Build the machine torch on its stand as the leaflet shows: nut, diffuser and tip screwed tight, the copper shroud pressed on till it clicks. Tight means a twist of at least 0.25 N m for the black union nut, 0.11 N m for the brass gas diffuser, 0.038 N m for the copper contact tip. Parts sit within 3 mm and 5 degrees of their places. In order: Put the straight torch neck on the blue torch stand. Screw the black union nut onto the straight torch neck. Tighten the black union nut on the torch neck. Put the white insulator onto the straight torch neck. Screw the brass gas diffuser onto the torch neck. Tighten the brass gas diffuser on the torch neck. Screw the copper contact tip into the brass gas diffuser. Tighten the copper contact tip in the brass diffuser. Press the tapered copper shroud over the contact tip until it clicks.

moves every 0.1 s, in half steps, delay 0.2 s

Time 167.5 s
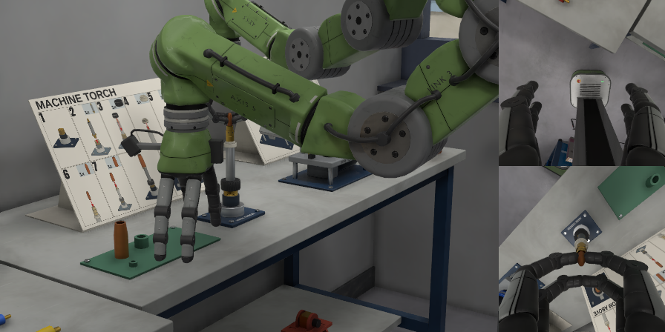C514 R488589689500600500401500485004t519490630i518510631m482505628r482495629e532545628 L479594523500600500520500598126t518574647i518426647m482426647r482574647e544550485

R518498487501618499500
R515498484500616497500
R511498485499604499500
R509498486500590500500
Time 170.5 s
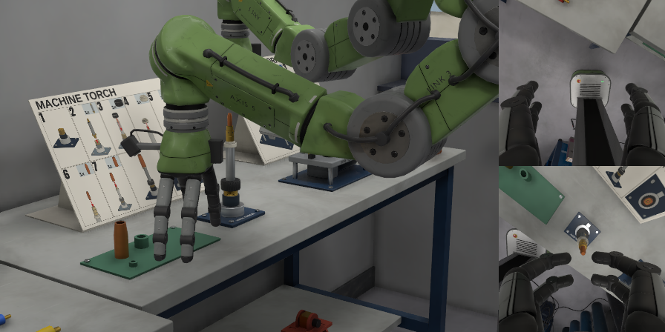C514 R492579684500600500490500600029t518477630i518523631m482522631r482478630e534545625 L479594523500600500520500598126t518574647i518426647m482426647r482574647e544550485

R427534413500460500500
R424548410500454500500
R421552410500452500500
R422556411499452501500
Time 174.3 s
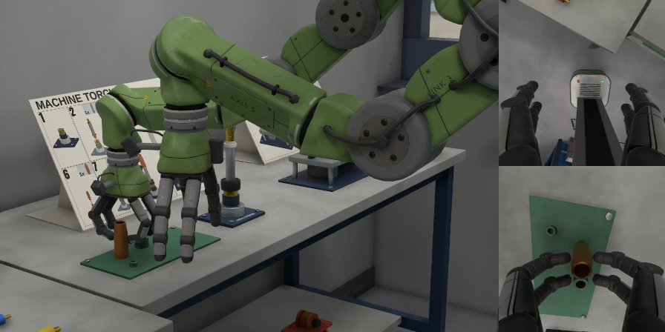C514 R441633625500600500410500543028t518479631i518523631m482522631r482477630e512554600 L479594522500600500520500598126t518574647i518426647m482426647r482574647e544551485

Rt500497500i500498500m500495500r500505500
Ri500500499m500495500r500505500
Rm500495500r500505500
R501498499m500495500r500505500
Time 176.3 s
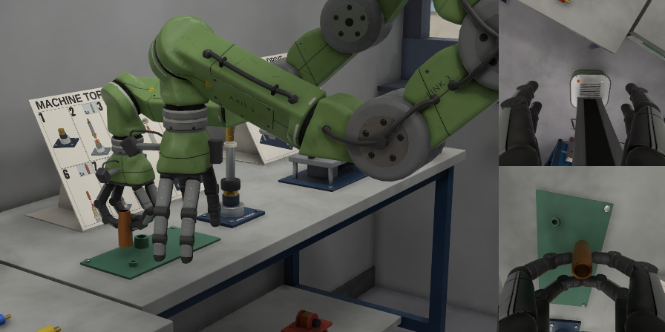C514 R443626629499600501410499543020t519483631i518519631m482505629r482495629e515556600 L479594522500600500520500598126t518574647i518426647m482426647r482574647e544551485

R563412573
R564412577
R565412578
R567412580
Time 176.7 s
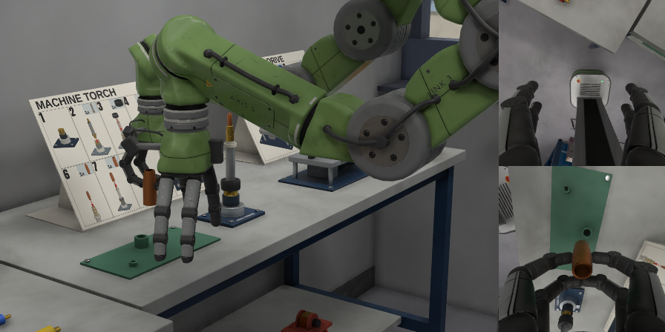C514 R453611641498600500410498543020t519483631i518519631m482505629r482495629e522558605 L479594522500600500520500598126t518574647i518426647m482426647r482574647e544551485

R567414580
R568416581
R569418583
R571420584
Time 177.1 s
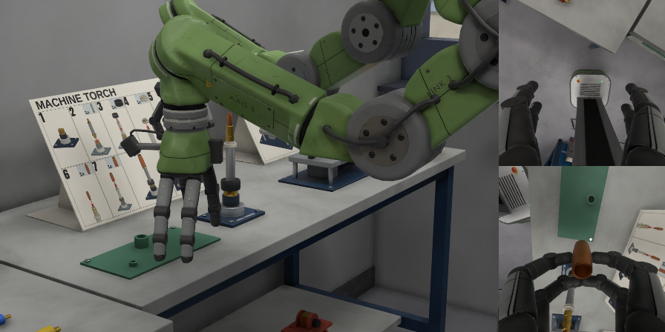C514 R468591660498600500410498543020t519483631i518519631m482505629r482495629e526554612 L479594522500600500520500598126t518574647i518426647m482426647r482574647e544551485

R569426583
R568434578
R560454567
R548474553
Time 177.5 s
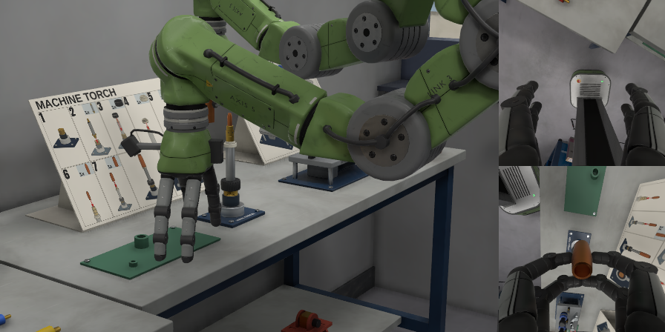C514 R482576678499600500410499543020t519483631i518519631m482505629r482495629e529543622 L479594523500600500520500598126t518574647i518426647m482426647r482574647e544551485

R531496534
R518512516
R508512503
Re505464490
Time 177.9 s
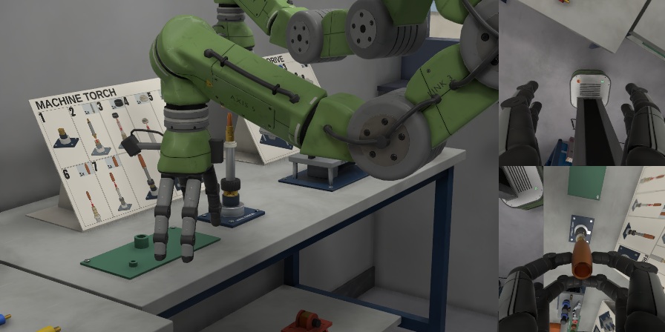C514 R490573689500600500410500543020t519483631i518519631m482505629r482495629e532537629 L479594523500600500520500598126t518574647i518426647m482426647r482574647e544551485

Re506460492
hold
Re503458492
Re503458492
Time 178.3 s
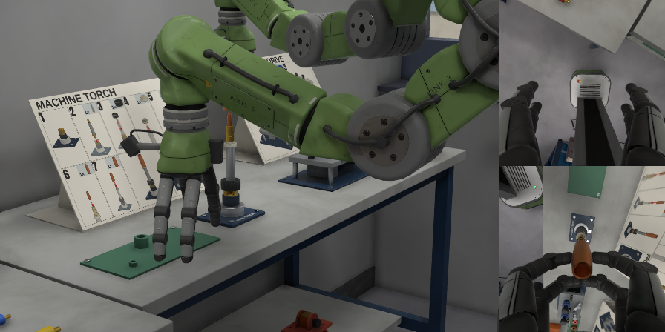C514 R491574689500600500410500543020t519483631i518519631m482505629r482495629e532539630 L479594522500600500520500598126t518574647i518426647m482426647r482574647e544551485

hold
R502498496
Re505458490
Re506458492
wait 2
R503506497499500499500
R503516497
R503526497e501512499
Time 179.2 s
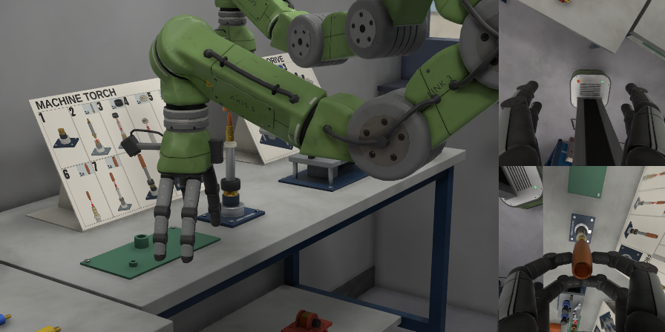C514 R491574689500600500410500543020t519483631i518519631m482505629r482495629e532539629 L479594523500600500520500598126t518574647i518426647m482426647r482574647e544551485

R501530499e503512494
R503532497e502512496
R502530496e503514494
R502526496
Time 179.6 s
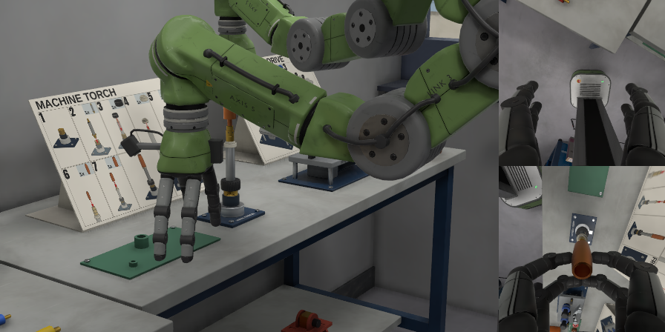C514 R491579689501600500410501543020t519483631i518519631m482505629r482495629e533541629 L479594523500600500520500598126t518574647i518426647m482426647r482574647e544551485

R502524496
R502522496
R502518496
R501510499
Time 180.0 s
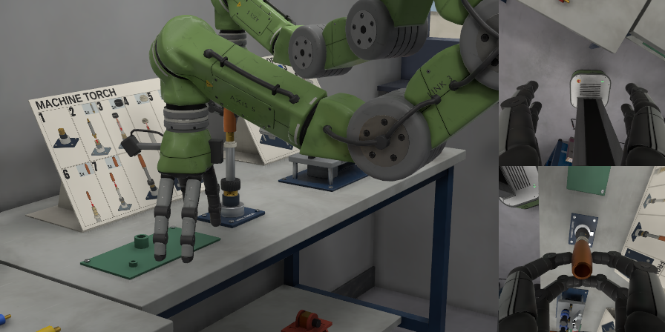C514 R491586689501600500410501543020t519483631i518519631m482505629r482495629e533544628 L479594522500600500520500598126t518574647i518426647m482426647r482574647e544551485

hold
hold
hold
hold
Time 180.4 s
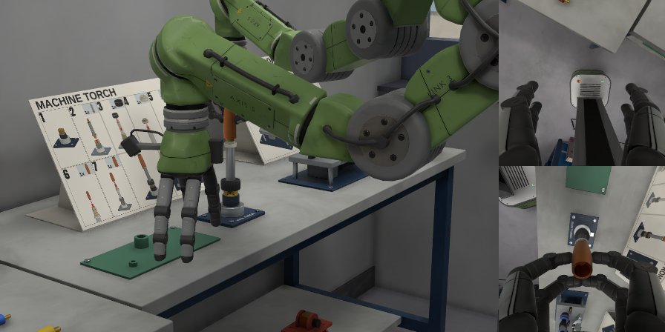C514 R491589689501600500410501543020t519483631i518519631m482505629r482495629e534546628 L479594523500600500520500598126t518574647i518426647m482426647r482574647e544551485

R501500499
R501506499
R502510496
R502514496
R502516496
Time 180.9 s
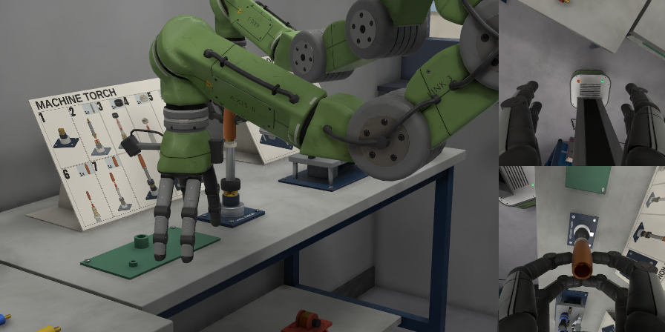C514 R491589689500600500410500543020t519483631i518519631m482505629r482495629e534546628 L479594522500600500520500598126t518574647i518426647m482426647r482574647e544551485

R503516497
R503522497
R502526496
R502528496t500518489
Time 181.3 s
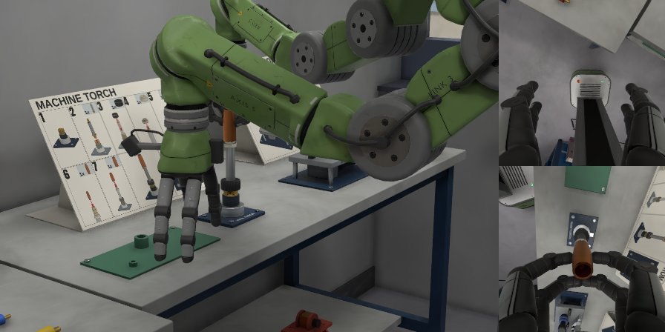C514 R491591689500600500410500543021t519483631i518519630m482505629r482495629e534547628 L480594522500600500520500598126t518574647i518426647m482426647r482574647e544551485

hold
hold
hold
R503512494
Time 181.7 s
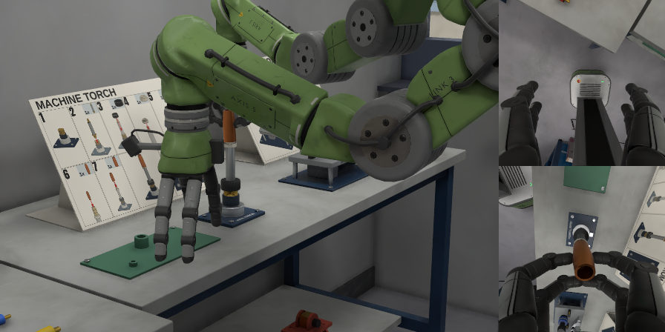C514 R491592689499600500410499543021t519483629i518520630m482505629r482495629e534547628 L480594522500600500520500598126t518574647i518426647m482426647r482574647e544551485

R503500494
R503492494
R502484493
R503482492t500519488i500471481
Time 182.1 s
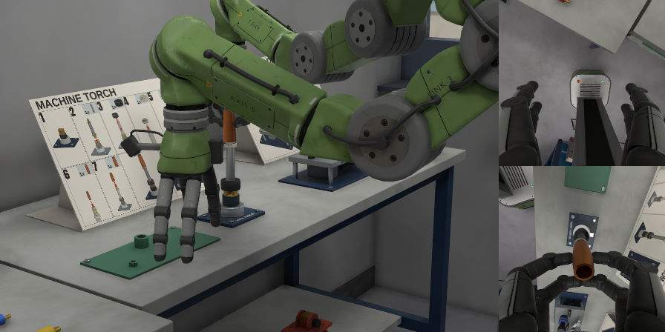C514 R491591689500600499410501543021t519483630i518519630m482505629r482495629e534546628 L479594523500600500520500598126t518574647i518426647m482426647r482574647e544551485

R503480494
hold
hold
hold
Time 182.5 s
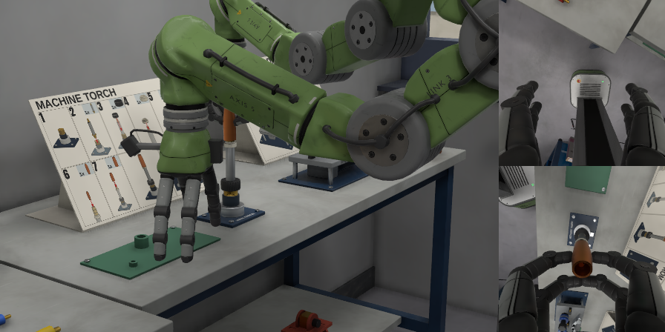C514 R491589689500600500410500543020t520482631i518519631m482505629r482495629e534546627 L479594523500600500520500598126t518574647i518426647m482426647r482574647e544551485

hold
hold
hold
R503500497
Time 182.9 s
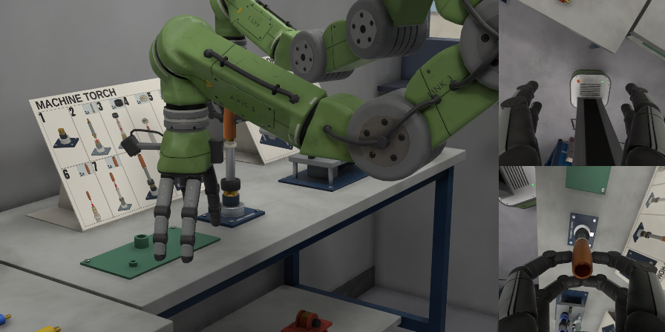C514 R491589689500600500410500543021t520482631i518519631m482505629r482495629e534546628 L479594522500600500520500598126t518574647i518426647m482426647r482574647e544551485

R501502499
R501506499
R501510499
R503514497t498520487i501472481
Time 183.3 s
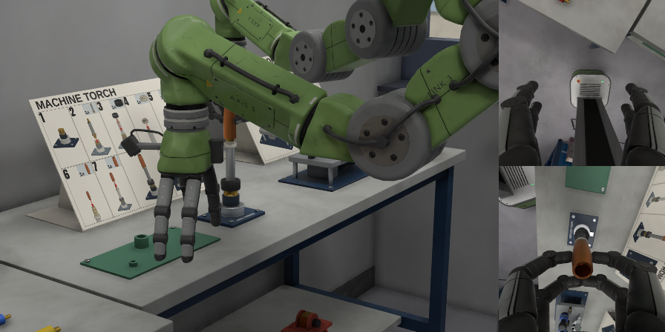C514 R491589689500600500410500543021t520482631i518519631m482505629r482495629e534546628 L479594522500600500520500598126t518574647i518426647m482426647r482574647e544551485

R503516497
R503518497i501472482
R503520497
R503524497
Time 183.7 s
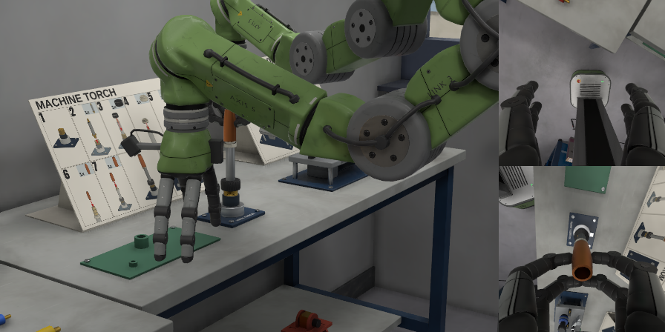C514 R491591689500600500410500543020t518482631i518519630m482505629r482495629e534546628 L479594522500600500520500598126t518574647i518426647m482426647r482574647e544551485

R503528497
Rt501519489i500471482
hold
hold
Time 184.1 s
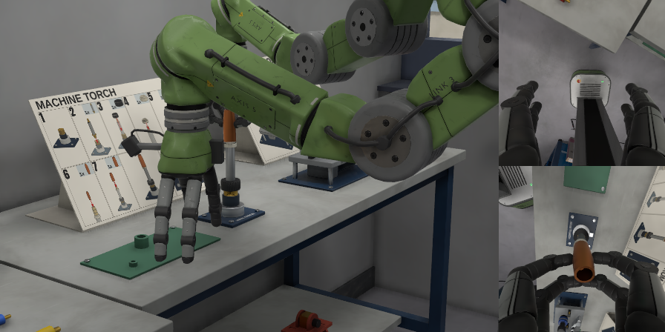C514 R491592689499600500410499543021t517483629i518520630m482505629r482495629e534547628 L480594522500600500520500598126t518574647i518426647m482426647r482574647e544551485

hold
R503512497
R503500497
R503492497
R503484497
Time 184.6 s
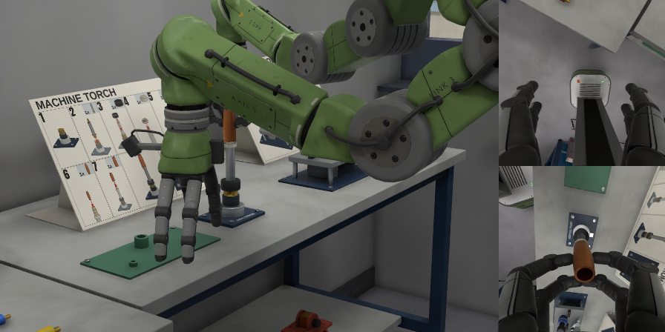C514 R491591689500600500410500543020t518483629i518520630m482505629r482495629e534547628 L480594522500600500520500598126t518574647i518426647m482426647r482574647e544551485

R503482497
R503480497
Rt501519486
hold
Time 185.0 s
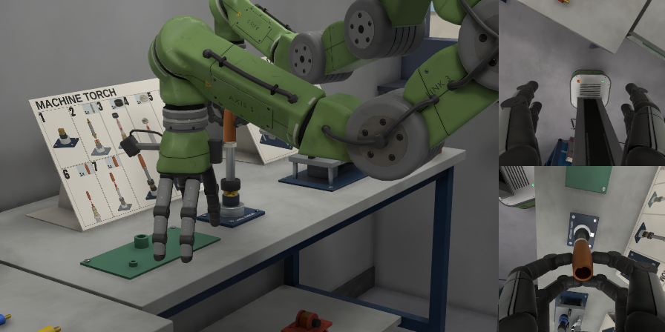C514 R491591689501600499410501543020t518483631i518519631m482505629r482495629e534546628 L479594523500600500520500598126t518574647i518426647m482426647r482574647e544551485

hold
hold
hold
hold
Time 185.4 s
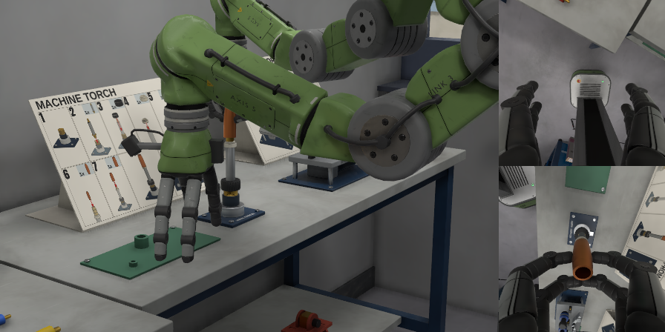C514 R491588689500600500410500543020t520483631i518519631m482505629r482495629e534546628 L480594522500600500520500598126t518574647i518426647m482426647r482574647e544551485

hold
R502498496
hold
hold
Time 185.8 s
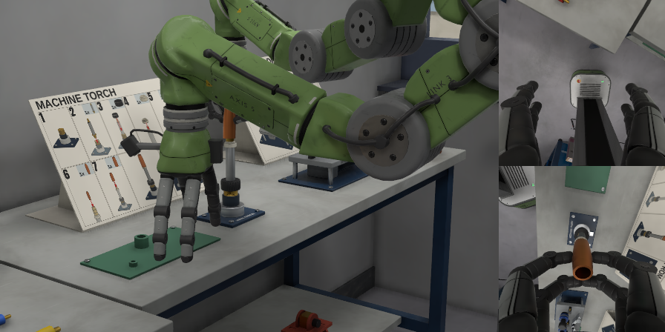C514 R491589689500600500410501543020t520483631i518519631m482505629r482495629e534546628 L479594523500600500520500598126t518574647i518426647m482426647r482574647e544551485

hold
R502496493511500498500
R502498490523500495500
R502502490519500497500
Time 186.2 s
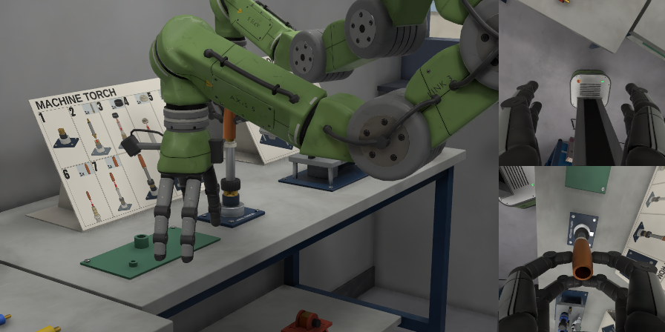C514 R491589689501600500410500543020t520483631i518519631m482505629r482495629e534546628 L479594523500600500520500598126t518574647i518426647m482426647r482574647e544551485

R503506494i501471481
R503512497i502471481
R501516499i502471481
R501518499i502471481
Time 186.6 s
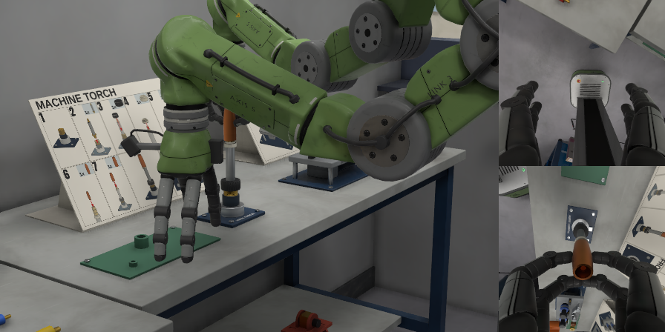C514 R491590688502599511410497543020t520483630i518519631m482505629r482495629e534550623 L479594522500600500520500598126t518574647i518426647m482426647r482574647e544551485

R501522499i502471482
R501524499t499519488i502471481
R503526497i502471482
Ri502472482
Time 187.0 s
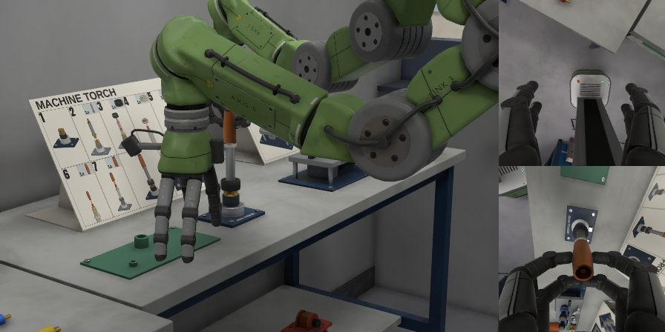C514 R491591689502599511410497543020t520483630i518519631m482505629r482495629e534550623 L480594522500600500520500598126t518574647i518426647m482426647r482574647e544551485

hold
hold
R502512496
R502504496
R502496496
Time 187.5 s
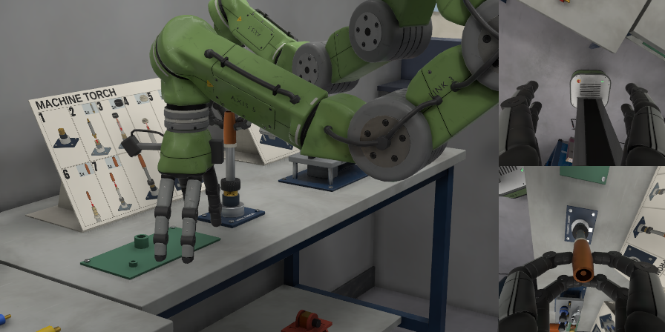C514 R491592689501599511410497543020t519483629i518519630m482505629r482495629e534551623 L480594522500600500520500598126t518574647i518426647m482426647r482574647e544551485

R502492496
R502490496
hold
hold
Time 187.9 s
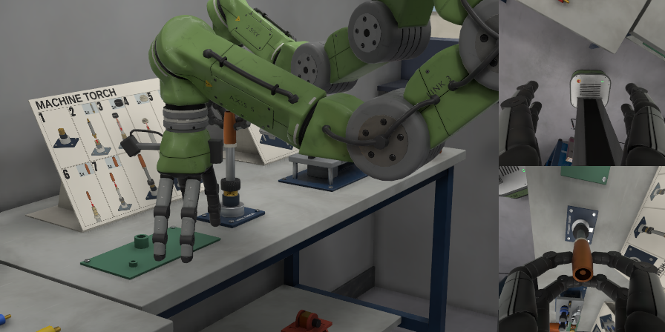C514 R491592689502599510410498543020t519483630i518519630m482505629r482495629e534551623 L479594523500600500520500598126t518574647i518426647m482426647r482574647e544551485

Rt499510495i500484492m500486492r500514492
R502490496t500500499i500499500m500499500r500501500
Rt500499499i500501500m500501500r500499500
R503490497t500498499m500501499
R503482497t500498499i500501499m500501499r500499499
